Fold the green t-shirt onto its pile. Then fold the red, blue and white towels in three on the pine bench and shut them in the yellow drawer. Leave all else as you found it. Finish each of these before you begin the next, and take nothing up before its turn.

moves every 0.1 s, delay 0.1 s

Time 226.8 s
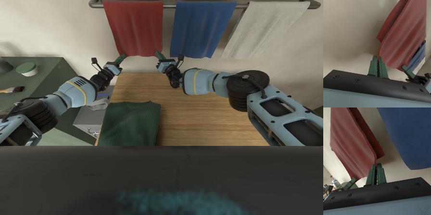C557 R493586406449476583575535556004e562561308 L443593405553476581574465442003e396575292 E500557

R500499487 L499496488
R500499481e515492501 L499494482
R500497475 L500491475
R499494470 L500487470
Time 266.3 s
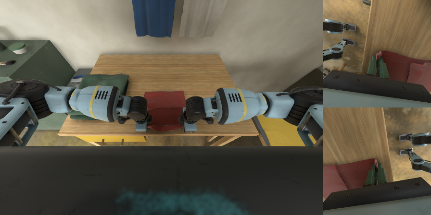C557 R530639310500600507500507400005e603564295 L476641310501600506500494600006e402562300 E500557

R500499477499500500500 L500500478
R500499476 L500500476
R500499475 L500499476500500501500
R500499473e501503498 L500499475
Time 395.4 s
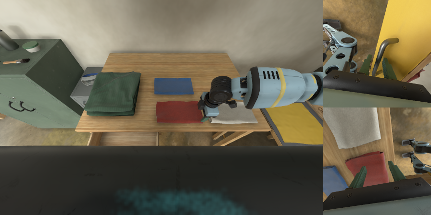C557 R551626323500600507501507400063e616543290 L446669237525574562499436577032e371594235 E500557

L496489489499503497500
L495486487499504496500
L495485488499504496500
L495484494498504495500e485478494
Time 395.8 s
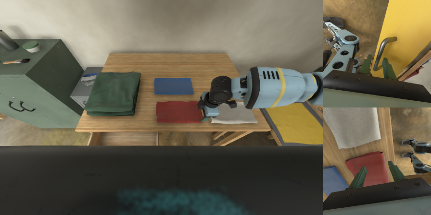C557 R551626324500600507501507400063e616543290 L445665232531574560500437578032e367588231 E500557

L496483498497504494500e482472494
L495482501496505493500
L496482504496505492500
L496482506496505492500
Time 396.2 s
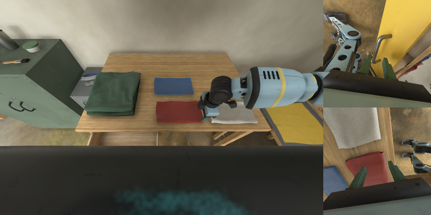C557 R551626324500600507501507400063e616543290 L443658231540574554500440580032e360577229 E500557

L497482507496505492500
L497484507496506491500
L499488510495505492530
L501491515494502496500
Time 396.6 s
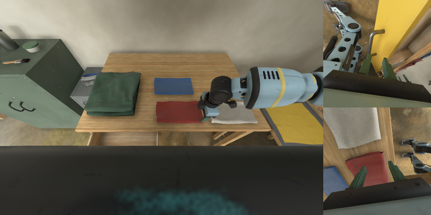C557 R551626323500600507501507400063e616543290 L441650233553571546500446584032e355563229 E500557

L503493521494501499500
L506494529494500500500
L508494535494500500500
L509495538494500500500
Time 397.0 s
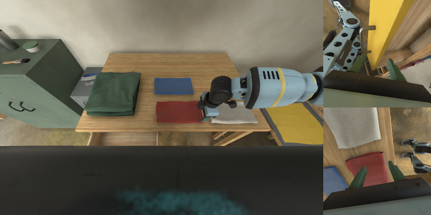C557 R551626323500600507501507400063e616543290 L442647242556573538500454589062e353556229 E500557

L510495539494500500500
L500500500500500500500
hold
hold
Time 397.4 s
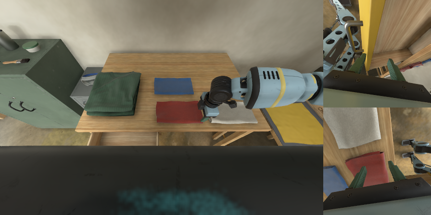C557 R551626323500600507501507400063e616543290 L444646250556575535501458591062e353556231 E500557

hold
hold
hold
L499499499
L499497499500500499500
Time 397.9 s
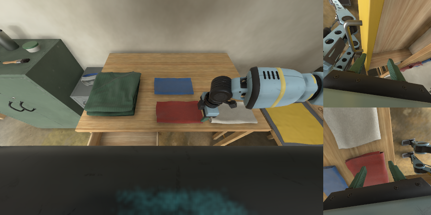C557 R551626323500600507501507400063e616543290 L444646250556575535500457590062e353556231 E500557

L499494499500501497500
L499491499500501496500
L499490499500502495500
L499491500499502495500
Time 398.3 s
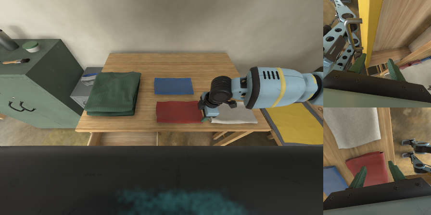C557 R551626323500600507501507400063e616543290 L443643250560572534500457590062e353553229 E500557

L500494506497501497500
L502495513496500500500
L503497520496500501500
L504498523496500501500
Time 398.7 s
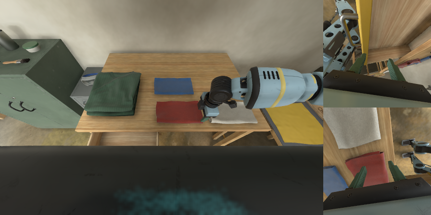C557 R551626323500600507501507400063e616543290 L443641253562572530500461592062e352549228 E500557

L505498526496499502500
L506498526495499502500
L507498527495499503500
L511497529494499505500
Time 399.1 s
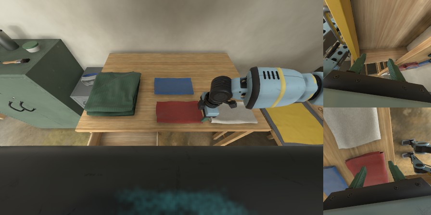C557 R551626323500600507501507400063e616543290 L446640265560575526499467594062e353552232 E500557

L517496529494498508500e508516538
L523495528494498510500e514520549
L528494529494498511500
L532494529493498511500
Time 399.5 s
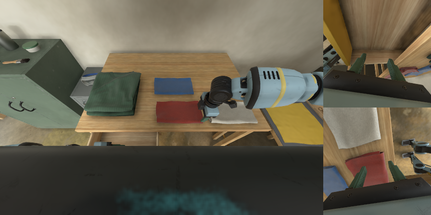C557 R551626323500600507501507400063e616543289 L454638277550584521500475597062e356558247 E500557

L533494529494497511500
L533493530495498511500
L532492530495498511500
L532490530496498511500
